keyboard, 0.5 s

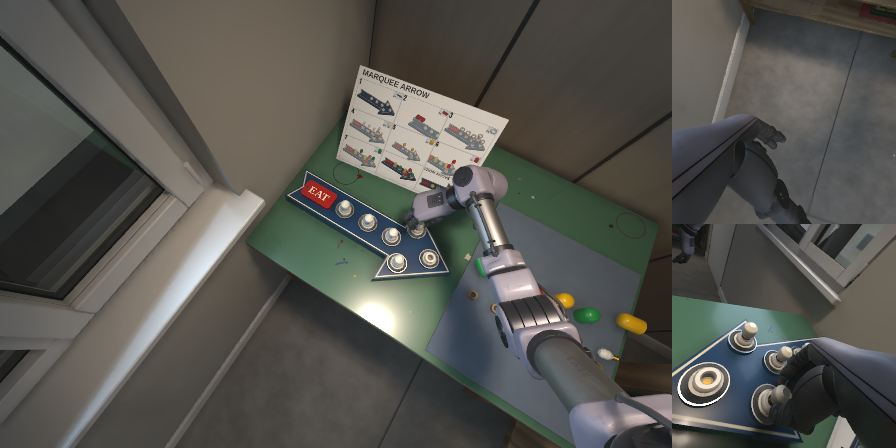R 239 843 327, 0 100 1, -100 0 -5, 23, tips 15 28 124, 22 66 125, 5 66 125, -11 40 66, -27 38 59. L -158 1073 -440, 30 61 -73, 20 -79 -58, 96, tips 15 12 123, 26 -105 124, 5 -106 125, -16 -106 122, -40 -102 103. Base. Camera 1733, 0 93 36, 100 0 0

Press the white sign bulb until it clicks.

R> a1 f1 e20 x19 thumb 1 14 -5 index 0 -4 -2 middle 0 -7 -3 ring 0 0 -3 little 0 0 -2
